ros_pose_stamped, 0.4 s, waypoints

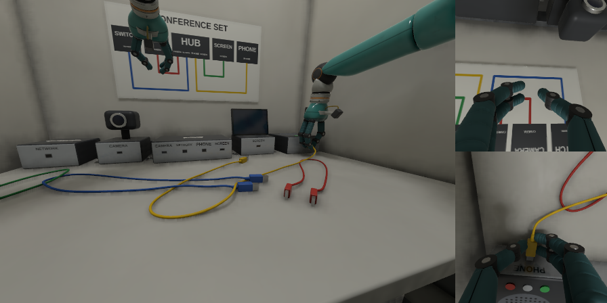R 565 -546 891, 10 -1 -100, 1 100 -1, 8, tips 0 -13 145, 12 12 146, -12 13 146. L 761 -45 1150, 83 -8 -55, 11 99 3, 20, tips 0 19 145, 12 -18 147, -12 -18 147. Base. Head -24 12. Camera 183 -38 984, 89 -40 -21, -41 -91 0
right_pose: {position: {x: 0.5653, y: -0.5459, z: 0.8913}, orientation: {x: 0.005, y: 0.999, z: -0.007, w: 0.048}}
right_gripper: {position: 0.0085}
right_thumb: {thumb_x: 0.0000, thumb_y: -0.0131, thumb_z: 0.1447}
right_index: {index_x: 0.0115, index_y: 0.0121, index_z: 0.1460}
right_middle: {middle_x: -0.0115, middle_y: 0.0128, middle_z: 0.1460}
left_pose: {position: {x: 0.7605, y: -0.0450, z: 1.1496}, orientation: {x: 0.057, y: 0.877, z: -0.015, w: 0.476}}
left_gripper: {position: 0.0199}
left_thumb: {thumb_x: 0.0000, thumb_y: 0.0193, thumb_z: 0.1453}
left_index: {index_x: 0.0115, index_y: -0.0177, index_z: 0.1466}
left_middle: {middle_x: -0.0115, middle_y: -0.0177, middle_z: 0.1466}
base: {forward: 0.0000, left: 0.0000, turn_left: 0.000}
head: {pan: -0.420, tilt: 0.211}

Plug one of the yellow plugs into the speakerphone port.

right_pose: {position: {x: 0.5818, y: -0.5484, z: 0.8909}, orientation: {x: 0.005, y: 0.999, z: -0.006, w: 0.050}}
right_gripper: {position: 0.0000}
right_thumb: {thumb_x: 0.0000, thumb_y: 0.0043, thumb_z: 0.1364}
right_index: {index_x: 0.0115, index_y: -0.0016, index_z: 0.1402}
right_middle: {middle_x: -0.0115, middle_y: -0.0006, middle_z: 0.1404}
left_pose: {position: {x: 0.7605, y: -0.0448, z: 1.1498}, orientation: {x: 0.057, y: 0.878, z: -0.015, w: 0.476}}
left_gripper: {position: 0.0203}
left_thumb: {thumb_x: 0.0000, thumb_y: 0.0195, thumb_z: 0.1459}
left_index: {index_x: 0.0115, index_y: -0.0180, index_z: 0.1467}
left_middle: {middle_x: -0.0115, middle_y: -0.0180, middle_z: 0.1467}
base: {forward: -0.0002, left: -0.0004, turn_left: 0.000}
head: {pan: -0.417, tilt: 0.211}
